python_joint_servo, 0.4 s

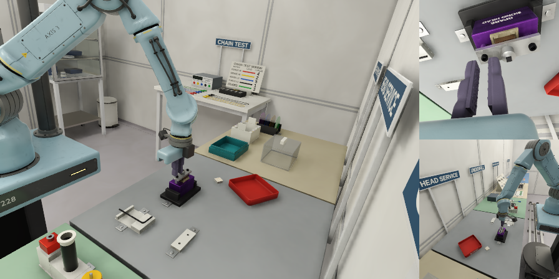R joints -42 42 -3 111 -4 31 31, 431 304 102, 0 0 -100, 5 100 0, 12. Torso joints 576. Camera 824 -240 498, -44 81 -39, 85 51 10
arm.servo_j([-0.725, 0.726, -0.049, 1.945, -0.078, 0.546, 0.548])
arm.gripper.move(0.012)
torso.move(0.576)

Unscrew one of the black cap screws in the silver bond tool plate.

arm.servo_j([-0.891, 0.749, -0.289, 1.941, 0.254, 0.584, 1.166])
